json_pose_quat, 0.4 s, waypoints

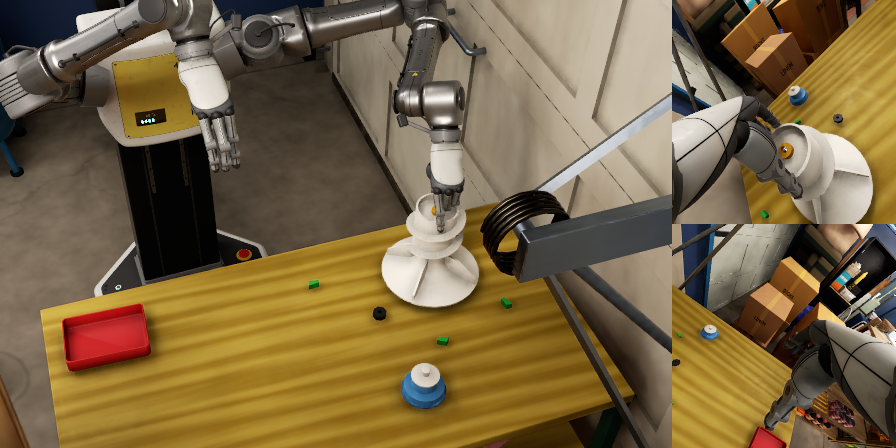R 615 12 527, 0 0 -100, 100 0 0, 104, tips 9 -10 133, 25 112 135, 7 113 135, -11 113 131. L 605 459 206, 0 0 -100, -97 26 0, 62, tips 10 3 135, 17 -100 136, 7 -49 68, -11 -46 60. Base. Camera 1828 -244 1544, -66 26 -70, 35 94 1
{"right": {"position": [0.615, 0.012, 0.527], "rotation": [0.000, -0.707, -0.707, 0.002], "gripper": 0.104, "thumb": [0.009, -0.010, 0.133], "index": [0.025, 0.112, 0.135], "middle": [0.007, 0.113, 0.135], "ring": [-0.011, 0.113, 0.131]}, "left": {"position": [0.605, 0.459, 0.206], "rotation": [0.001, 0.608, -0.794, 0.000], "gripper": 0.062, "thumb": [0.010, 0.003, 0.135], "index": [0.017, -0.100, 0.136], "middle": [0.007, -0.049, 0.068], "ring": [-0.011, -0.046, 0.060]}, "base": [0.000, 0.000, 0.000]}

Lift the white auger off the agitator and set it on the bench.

{"right": {"position": [0.614, 0.012, 0.528], "rotation": [0.000, -0.707, -0.707, 0.001]}, "left": {"position": [0.605, 0.458, 0.278], "rotation": [0.000, 0.608, -0.794, 0.000], "gripper": 0.047, "thumb": [0.009, -0.011, 0.137], "index": [0.017, -0.082, 0.136], "middle": [0.007, -0.048, 0.068]}}
